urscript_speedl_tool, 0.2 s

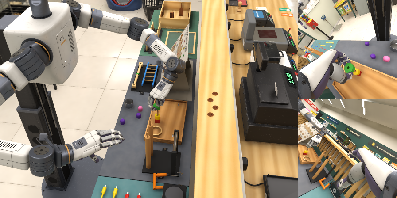R -158 775 684, 55 77 34, 66 -64 40, 96, tips 15 -12 123, 21 106 124, 4 106 125, -13 107 122, -28 104 102. L 20 962 1112, 0 100 0, 75 0 66, 26, tips 15 -26 124, 24 -69 125, 6 -67 124, -10 -42 56, -22 -42 51. Camera 1887, -1 64 77, 100 2 0

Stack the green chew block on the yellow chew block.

speedl(in_tool([0.000, 0.000, 0.000, 0.00, 0.00, 0.00]), a=5) # right
rq_move(0) # right
set_thumb([0.000, 0.000, 0.000]) # right
set_index([0.000, 0.000, 0.000]) # right
set_middle([0.000, 0.000, 0.000]) # right
set_ring([0.000, 0.000, 0.000]) # right
set_little([0.000, 0.000, 0.000]) # right
speedl(in_tool([-0.006, -0.003, 0.015, 0.01, -0.01, 0.00]), a=5) # left
rq_move(224) # left
set_thumb([0.000, 0.000, 0.000]) # left
set_index([0.000, 0.000, 0.000]) # left
set_middle([0.000, 0.000, 0.000]) # left
set_ring([0.000, 0.000, 0.000]) # left
set_little([0.000, 0.000, 0.000]) # left
